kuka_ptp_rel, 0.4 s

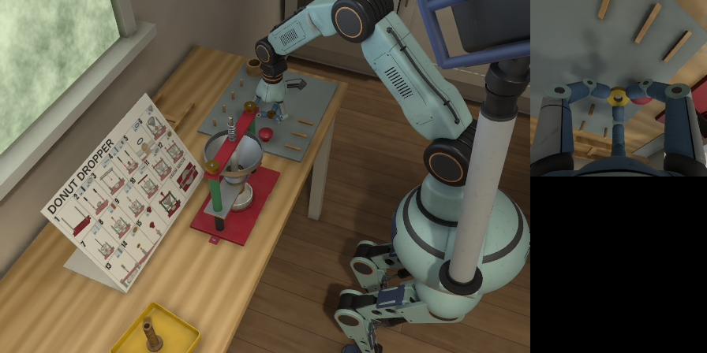R joints 21 37 91 6 43 -114, 490 -196 57, 1 0 -100, 2 100 0, 24, tips 0 -21 132, 17 9 131, -17 9 132. Torso joints 229. Base. Camera 86 862 1120, 24 -60 -77, -93 -37 0

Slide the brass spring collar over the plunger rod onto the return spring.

PTP_REL {A1 0.64, A2 -8.57, A3 -2.61, A4 -0.74, A5 11.19, A6 0.62}
GRIP(9.6)
